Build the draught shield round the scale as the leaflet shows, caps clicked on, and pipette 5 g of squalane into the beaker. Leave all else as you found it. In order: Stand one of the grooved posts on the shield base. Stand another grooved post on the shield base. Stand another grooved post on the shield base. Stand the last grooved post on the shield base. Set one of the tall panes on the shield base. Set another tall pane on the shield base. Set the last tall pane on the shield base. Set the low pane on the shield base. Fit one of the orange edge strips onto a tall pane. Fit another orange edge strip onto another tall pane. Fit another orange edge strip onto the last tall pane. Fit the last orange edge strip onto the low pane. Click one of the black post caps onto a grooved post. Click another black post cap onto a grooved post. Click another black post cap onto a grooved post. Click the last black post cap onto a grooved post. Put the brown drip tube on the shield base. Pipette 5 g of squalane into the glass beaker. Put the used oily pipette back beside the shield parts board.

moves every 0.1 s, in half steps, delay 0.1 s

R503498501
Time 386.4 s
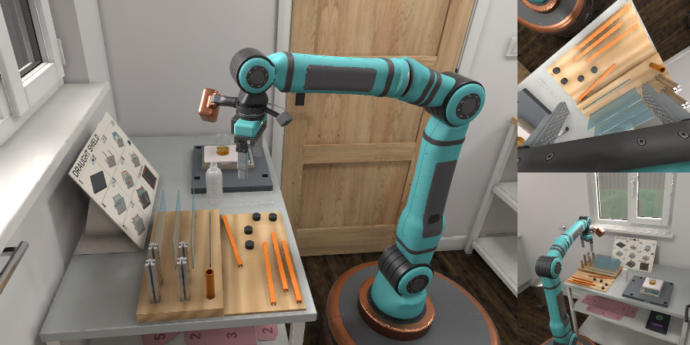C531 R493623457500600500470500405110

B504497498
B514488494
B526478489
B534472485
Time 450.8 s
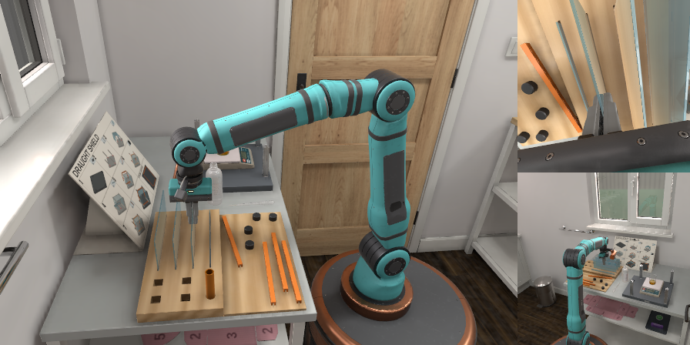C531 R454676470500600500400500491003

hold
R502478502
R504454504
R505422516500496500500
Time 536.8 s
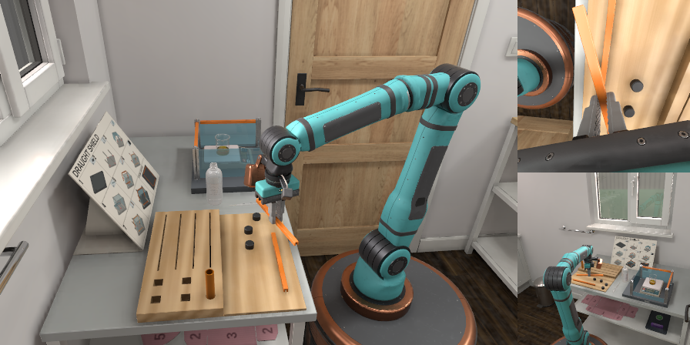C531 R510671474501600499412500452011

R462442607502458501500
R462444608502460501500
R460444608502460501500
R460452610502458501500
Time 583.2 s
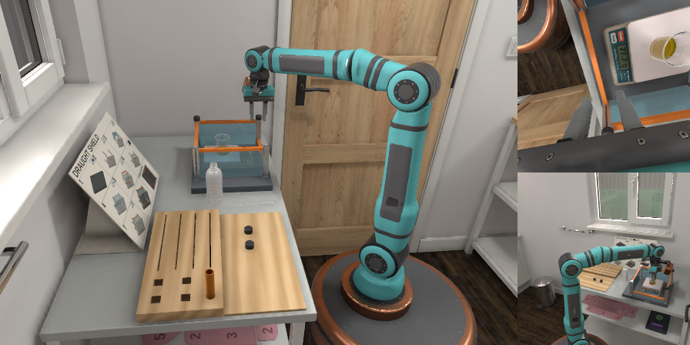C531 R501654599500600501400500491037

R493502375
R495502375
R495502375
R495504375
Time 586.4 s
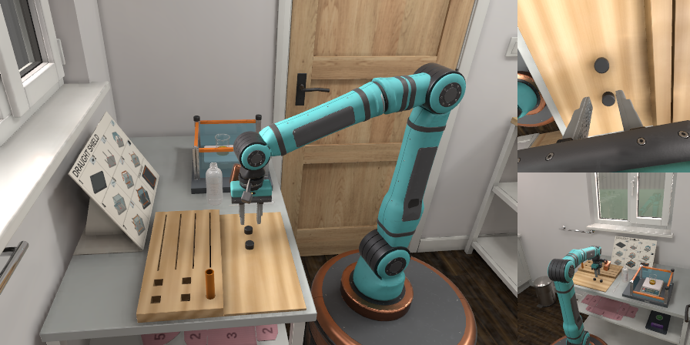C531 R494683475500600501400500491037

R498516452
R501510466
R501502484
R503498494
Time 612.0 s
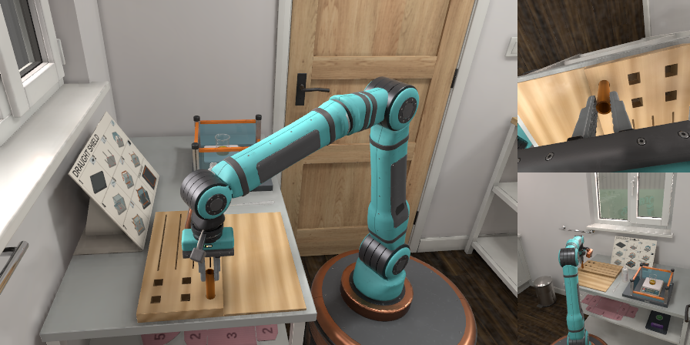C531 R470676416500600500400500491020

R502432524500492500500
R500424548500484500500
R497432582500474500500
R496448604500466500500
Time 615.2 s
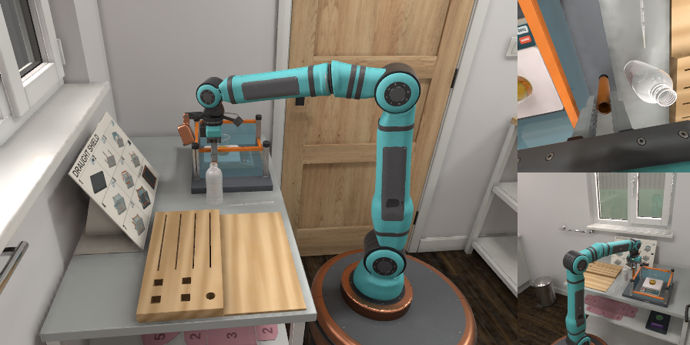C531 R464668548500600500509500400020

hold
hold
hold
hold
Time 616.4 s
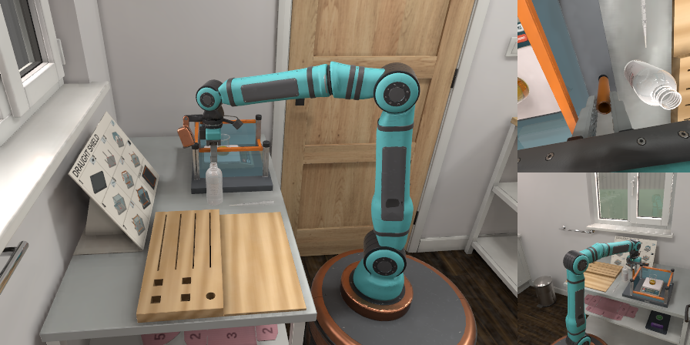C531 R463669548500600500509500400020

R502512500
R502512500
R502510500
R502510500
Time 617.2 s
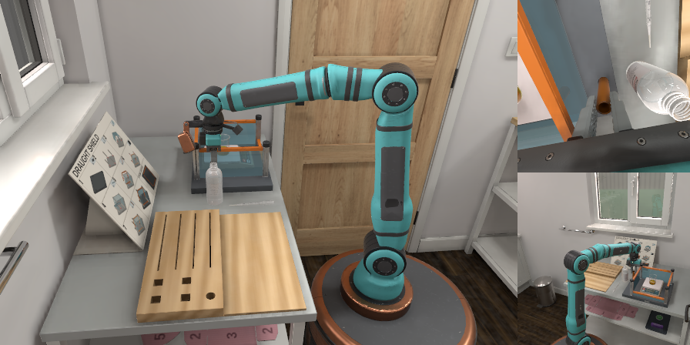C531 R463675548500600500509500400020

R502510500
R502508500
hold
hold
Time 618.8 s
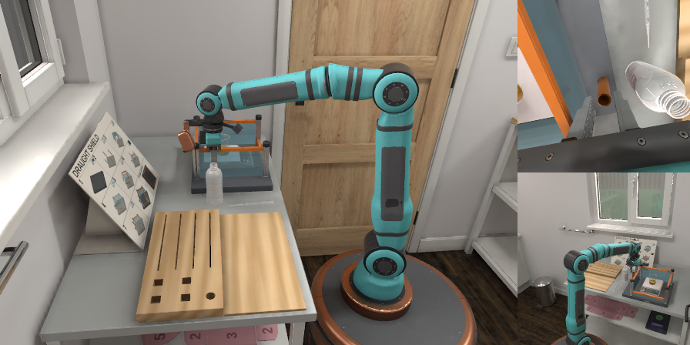C531 R463670548500600500509500400030

R536414483499500510500
R565438468498500520497
R586476458499500528500
R589508457499502528500
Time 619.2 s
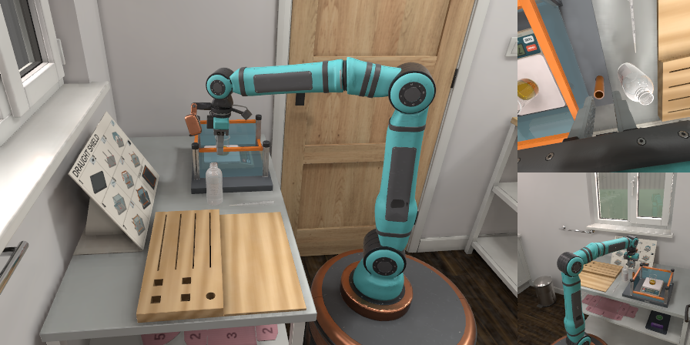C531 R470658544492600499509500400027

R577532463497502526500
R565540470497500522500
R554542473497500518500
R553540474500500516500
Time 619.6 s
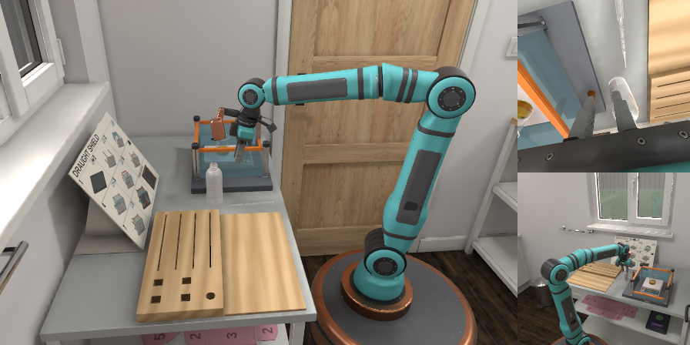C531 R484664538476597498509500400027

R551538474499500516500
R553538475499500516500
R551538477497500516500
R551538475497500516497
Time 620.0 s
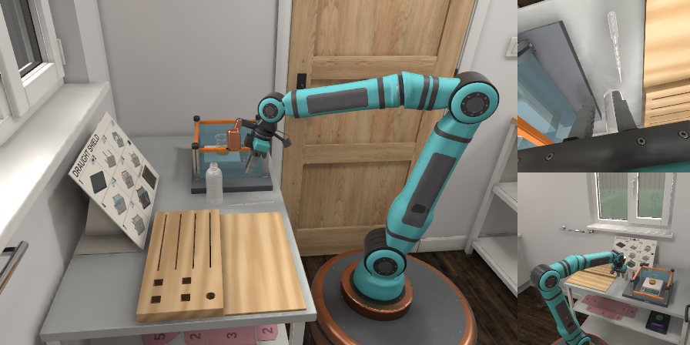C531 R494672532465594497508500400027

R552538475499500516500
R552538476499500516500
R550538476499500516500
R548536478499500516500
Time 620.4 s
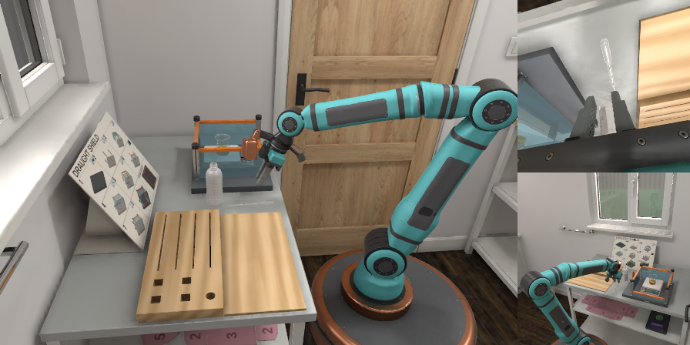C531 R504680528456590496508500400024

R539528480499500512500
R528520486500500508500
R514510493
hold
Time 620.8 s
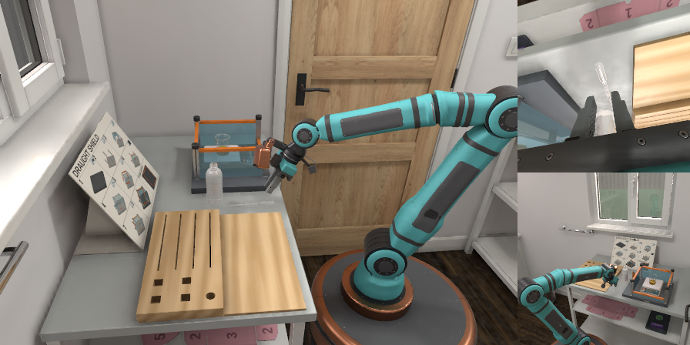C531 R509684525450587496508500400024

hold
hold
R500510498
R500526498
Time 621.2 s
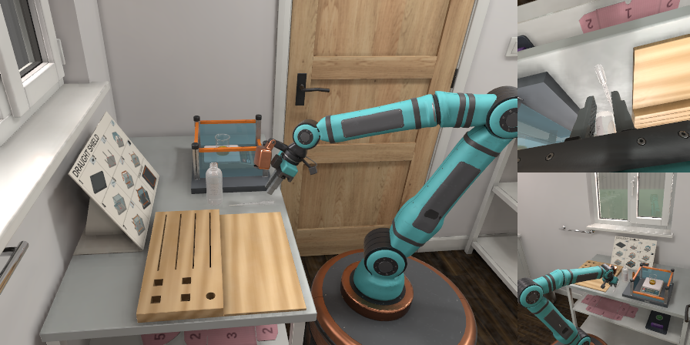C531 R509685525450587496508500400024

R500540498
R500546500
R500542500
R500536500
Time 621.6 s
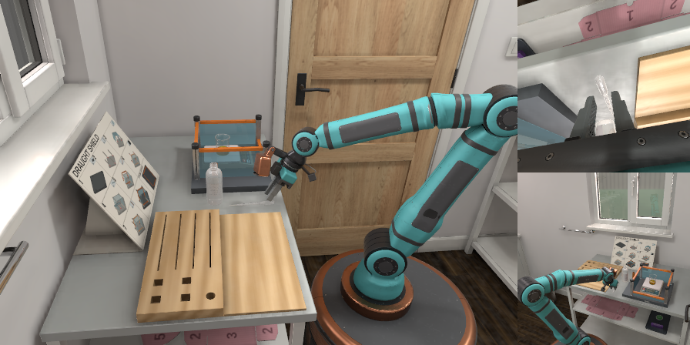C531 R509692525450587496508500400024

R502524499
R502516499
hold
hold
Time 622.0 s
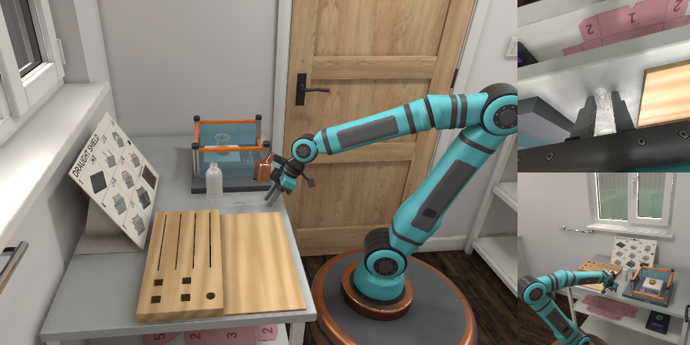C531 R509697525450587496508500400024

hold
R500498500500500500487
hold
hold
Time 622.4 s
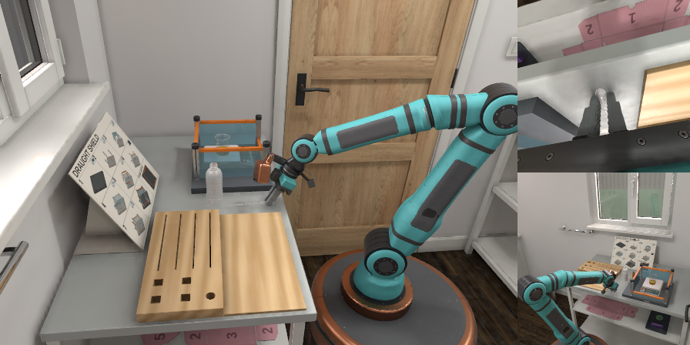C531 R509697525450587496508500400011

R502498499
hold
hold
hold
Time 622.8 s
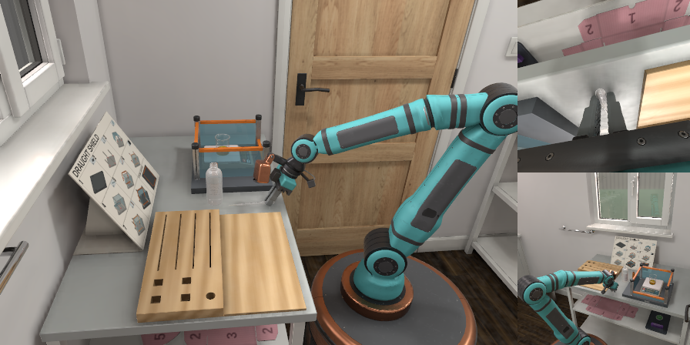C531 R509697525450587496508500400011

R502498500500500500494
R502498500500500500494
hold
hold
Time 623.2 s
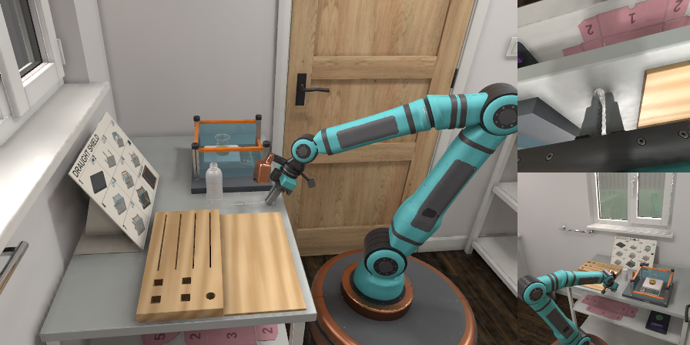C531 R509697525450587496508500400007

hold
hold
R500478500
R500456500
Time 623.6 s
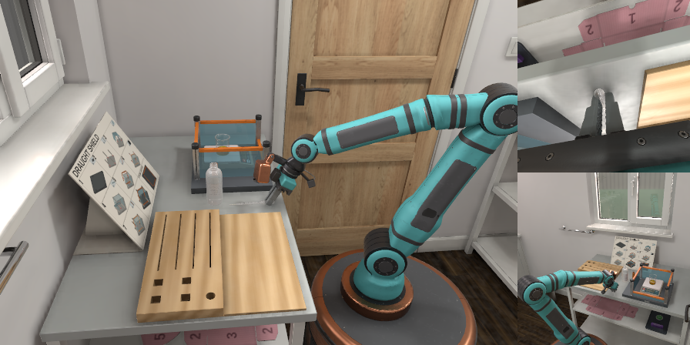C531 R509697525450587496508500400007

R500424498
R502400499
R502382500
R502374500
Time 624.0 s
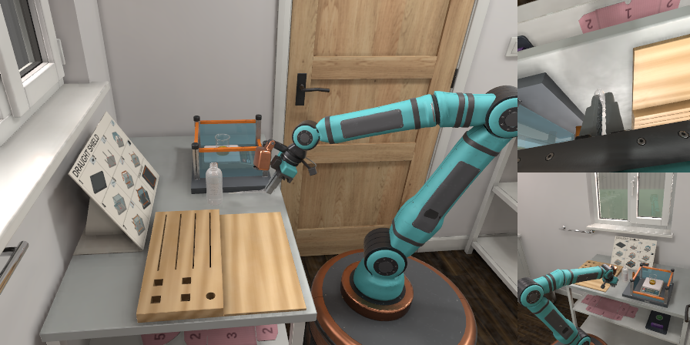C531 R509679525450587496508500400007

R500372500500498500500
R496378499503496497500
R486400499513488491500
R477426500521480483500
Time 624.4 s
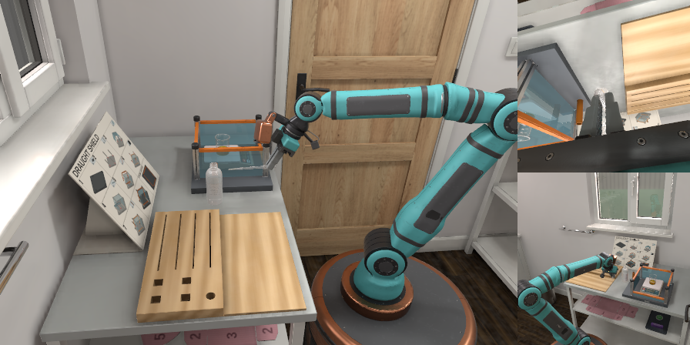C531 R509659525452587496510501401007

R471450501526474478500
R470464502528474477500
R470472501527474477500
R471474502528474476500
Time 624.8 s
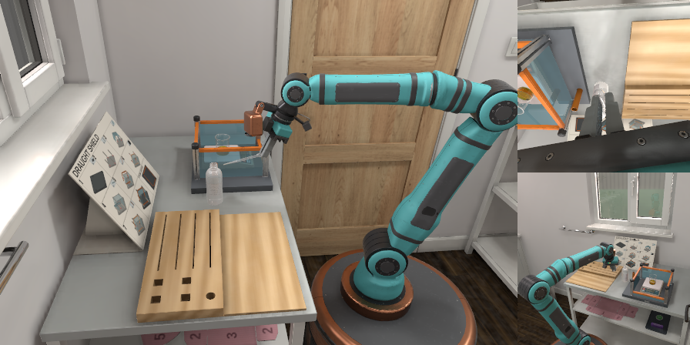C531 R503650525465594506529517406007

R471472501527474476500
R471472502528474478500
R470472503527474478500
R471470502527474476500
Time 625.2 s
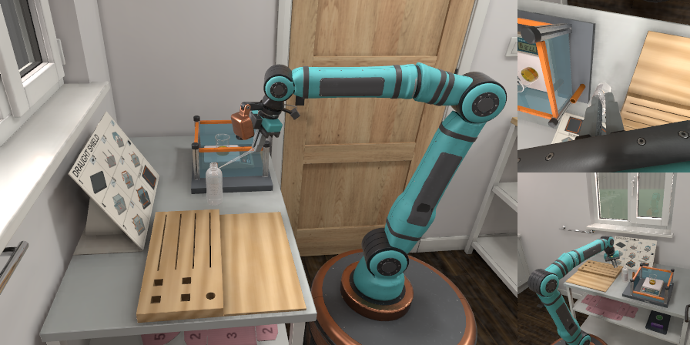C531 R498645526476596516545526414007

R470470503528474477500
R470470502527474477500
R470470503526474477500
R472470503527474476500
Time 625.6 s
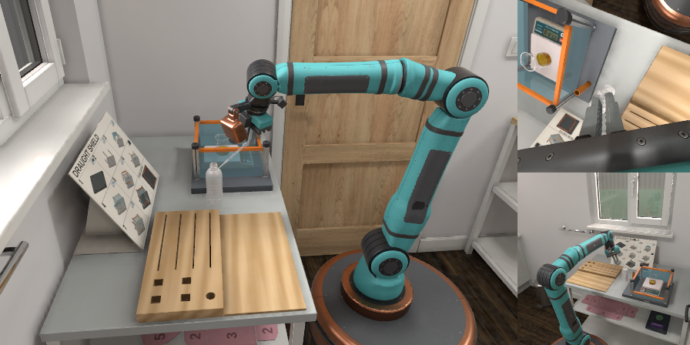C531 R491640526488594532565532431007

R470470503528474477500
R469468504529474478500
R469468505529474478500
R469468504527474476500
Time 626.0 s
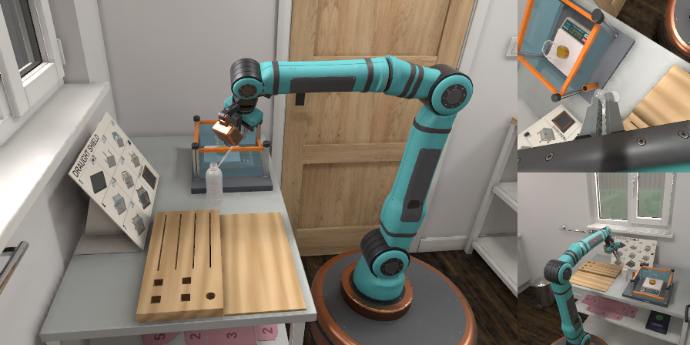C531 R485634527495588547580532449007

R470468504527474476500
R468468504528474477500
R469472504529474478500
R467474503529474478500
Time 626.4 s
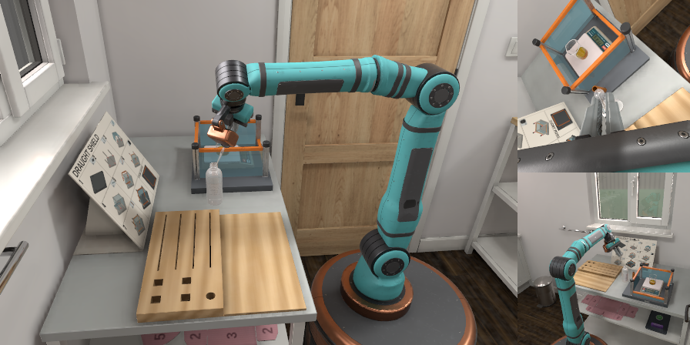C531 R479629527498581559590527466007

R468480504529474478500
R466482503529474477500
R467486504527474477500
R467488502527474476500
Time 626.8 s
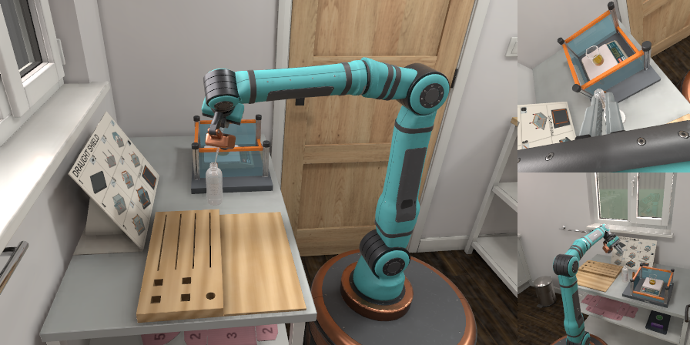C531 R473626528498569573598517487007

R467490503526474478500
R469494501525476480500
R476498502521482484500
R486504501514488489500
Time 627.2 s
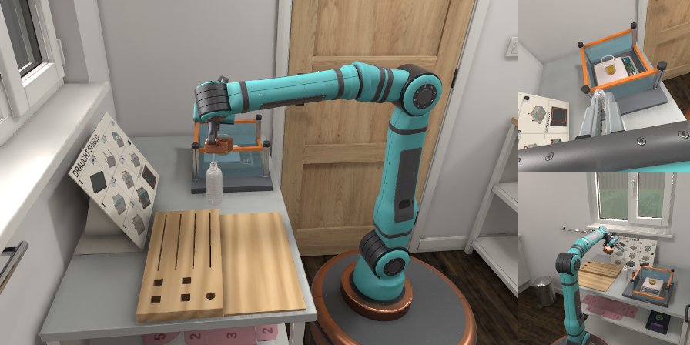C531 R466625528494557582600504504007

R492504502507494495500
hold
hold
hold
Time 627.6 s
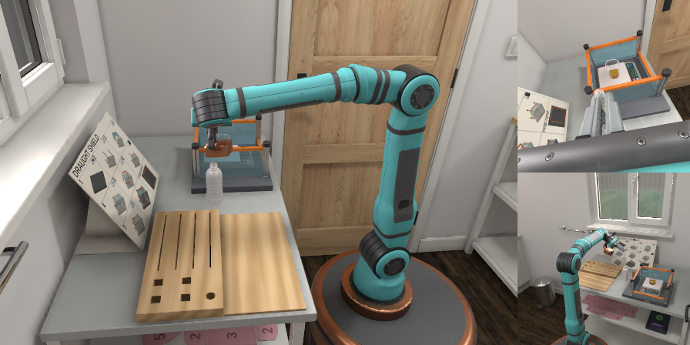C531 R464626528493553585600500508007

hold
hold
R505498503
hold
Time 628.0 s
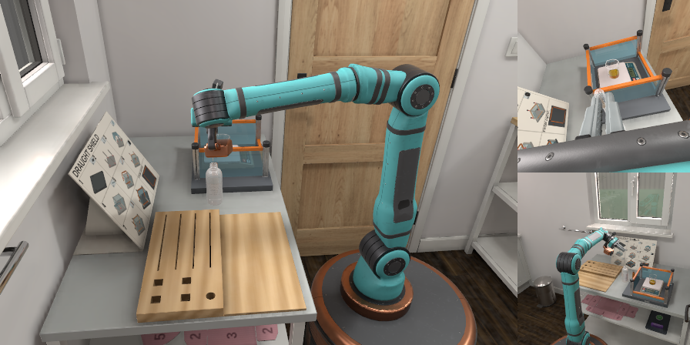C531 R464626528493553585600500508007

R505498503
hold
hold
E500493
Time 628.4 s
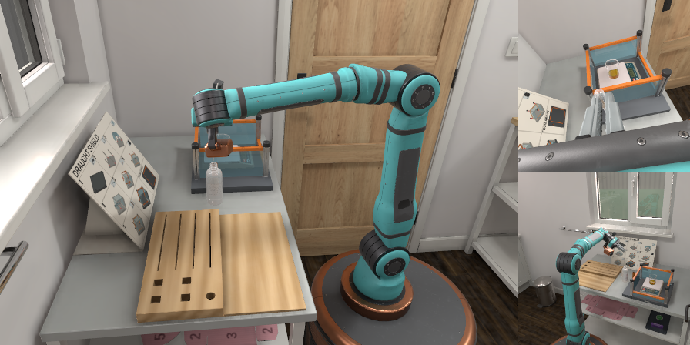C531 R465626529493553585600500508007

E500473
E500452
E500446
E500460
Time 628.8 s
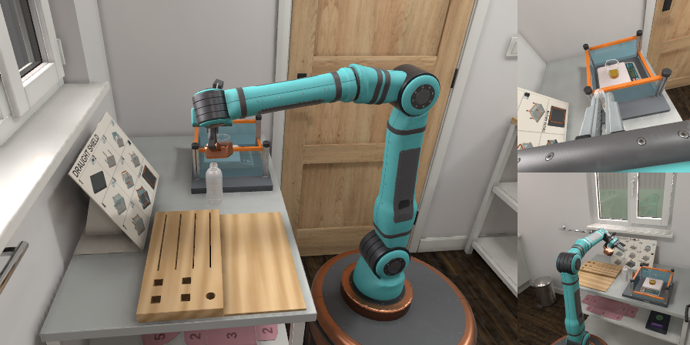C531 R465626529493553585600500508007

hold
hold
hold
hold
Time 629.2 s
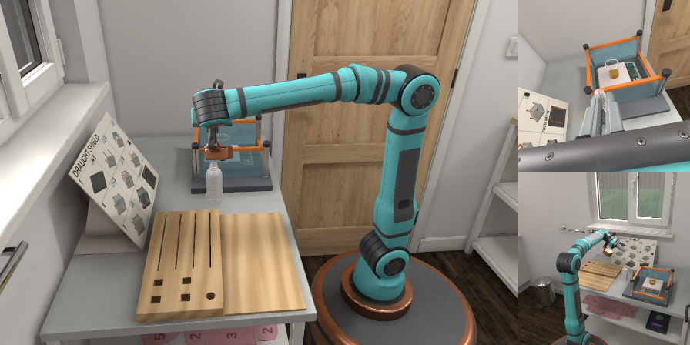C531 R465626529493553585600500508007

hold
hold
R504506499502498500500
R504518499
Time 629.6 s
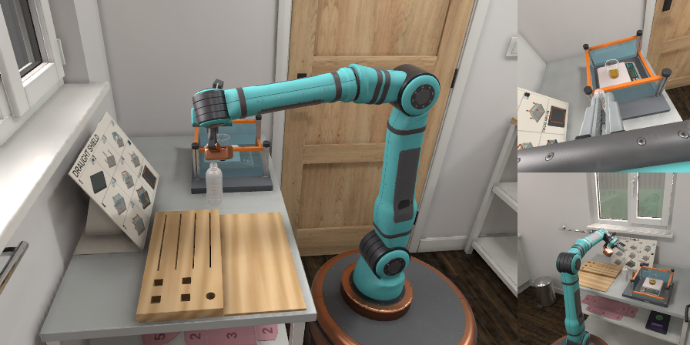C531 R465626529493553585600500508007

R504538499502500500500
R502554502
R502566502
R502570502
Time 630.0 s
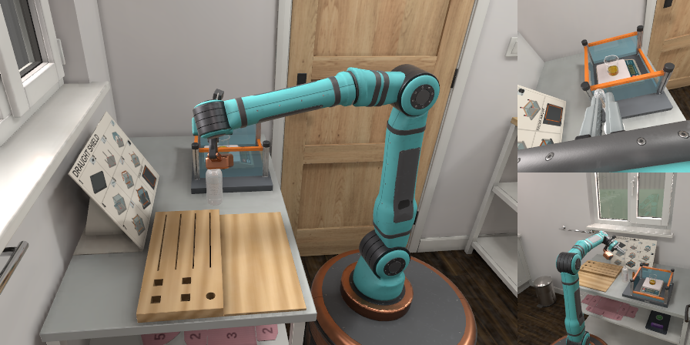C531 R465635528493552585600500508007

R504572501
R504570501
R502558502
R502544502
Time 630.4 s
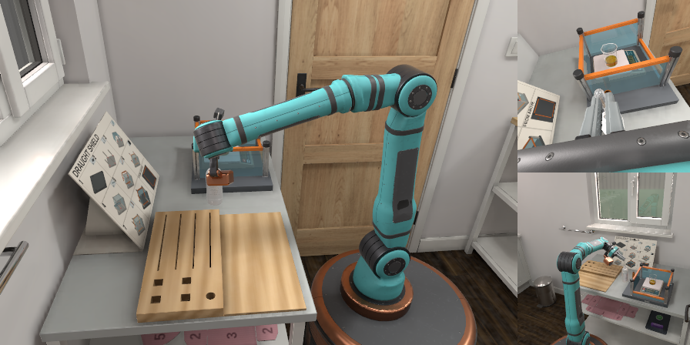C531 R465649528493552585600500508007

R502524502
hold
R502500500
hold
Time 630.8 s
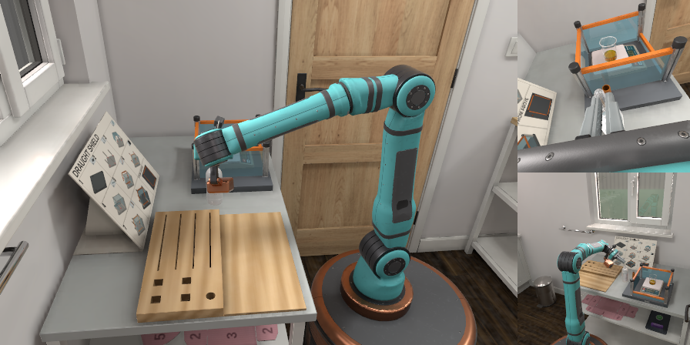C531 R465652529493552585600500508007

hold
R502496502500500502503
hold
hold
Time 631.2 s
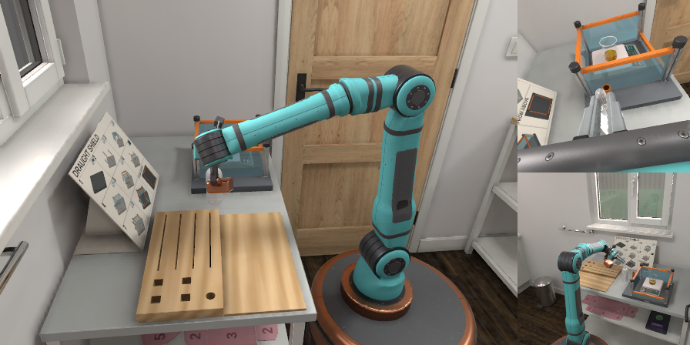C531 R465652528493552585600500508011

hold
R502478502
R502456502
R504426501500500500500
